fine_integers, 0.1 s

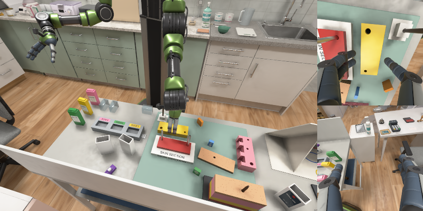R 581 -288 256, 77 28 -58, 34 -94 0, 126, tips 0 -75 146, 12 74 147, -12 74 147. L 422 469 69, 0 0 -100, -93 -37 0, 66, tips 0 42 145, 12 -41 147, -12 -41 147. Base. Camera 850 680 660, -58 -41 -70, -58 82 0
58056,-28795,25645,-26162,-4620,-13551,12610,0,-7487,14558,1151,7366,14673,-1152,7366,14673,42168,46931,6900,25983,-17592,-16,6572,0,4200,14533,1151,-4085,14696,-1152,-4081,14690,0,0,0

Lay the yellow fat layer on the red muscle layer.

58076,-28797,25629,-26162,-4621,-13551,12610,0,-7483,14560,1152,7360,14675,-1151,7360,14675,42202,46878,6425,26005,-17562,-18,6684,0,4243,14531,1151,-4166,14694,-1152,-4159,14690,-3,-7,-3
